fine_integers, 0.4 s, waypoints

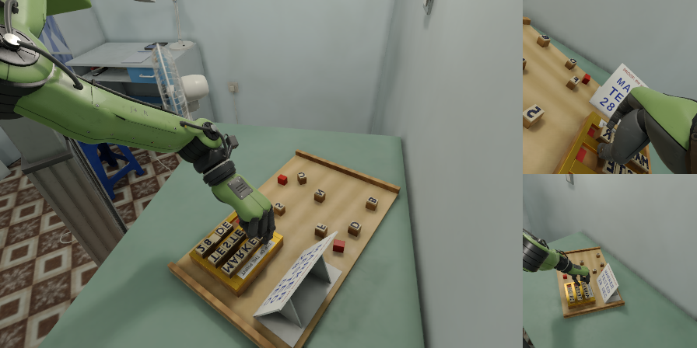R 211 -572 878, -7 -13 -99, 33 -94 11, 16, tips 17 24 124, 15 66 126, 7 45 63, -10 43 55. Base. Camera 46 -919 1361, 37 67 -64, 84 -54 -8
21104,-57205,87829,29763,4930,-1337,1630,1663,2401,12372,1534,6601,12568,652,4460,6273,-1002,4296,5532,0,0,0

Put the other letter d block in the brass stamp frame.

23540,-58166,91121,29002,4878,-1430,1895,1576,2332,12481,1534,7001,12568,653,4444,7153,-998,4051,6392,0,-2,0
